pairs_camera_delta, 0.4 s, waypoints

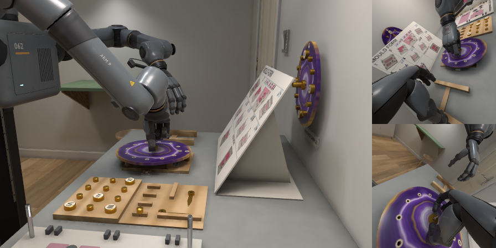R -90 70 878, 1 97 24, 9 -24 97, 15, tips 18 24 108, 26 67 109, 6 44 67, -13 42 59. L -72 -57 1081, -1 97 25, -68 -18 71, 82, tips 17 3 124, 28 -96 124, 6 -96 125, -17 -96 121. Base. Camera 313, 0 -97 -25

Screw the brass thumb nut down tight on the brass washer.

R: position x=-2 y=+1 z=+1 rotation rx=-0.3 ry=-34.7 rz=-8.2 grip=-2 thumb thumb_x=-1 thumb_y=+2 thumb_z=-1 index index_x=+0 index_y=+0 index_z=+0 middle middle_x=+0 middle_y=+0 middle_z=+0 ring ring_x=+0 ring_y=+0 ring_z=+0 | L: position x=+0 y=+1 z=+0 rotation rx=+0.0 ry=+0.0 rz=+0.1 thumb thumb_x=+0 thumb_y=-1 thumb_z=+0 index index_x=+0 index_y=+0 index_z=+0 middle middle_x=+0 middle_y=+0 middle_z=+0 ring ring_x=+0 ring_y=+0 ring_z=+0 | base forward=+0 left=+0 turn_left=+0.0
